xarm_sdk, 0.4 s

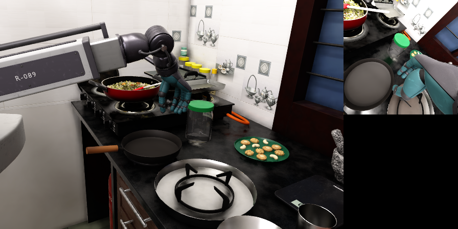R 583 215 1028, -17 -4 -98, 73 66 -16, 30, tips 15 25 122, 21 70 123, 4 70 123, -13 70 119, -28 73 108. Base. Camera 575 -608 1319, 2 94 -35, 100 0 5
arm.set_servo_cartesian([582.7, 215.2, 1027.8, -170.8, -4.8, 131.4])
arm.set_gripper_position(278)
arm.move_thumb(15.3, 24.7, 122.2)
arm.move_index(21.2, 70.2, 122.8)
arm.move_middle(3.7, 70.1, 123.1)
arm.move_ring(-12.5, 70.3, 119.1)
arm.move_little(-27.9, 72.9, 107.7)
base.move(0.0, 0.0, 0.0)

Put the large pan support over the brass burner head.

arm.set_servo_cartesian([627.4, 109.6, 1010.5, -173.4, -3.6, 127.4])
arm.set_gripper_position(276)
arm.move_thumb(15.4, 25.2, 122.1)
arm.move_middle(3.7, 69.8, 123.3)
arm.move_ring(-12.6, 71.1, 118.9)
arm.move_little(-27.8, 72.9, 107.6)
base.move(0.1, 0.0, 0.0)
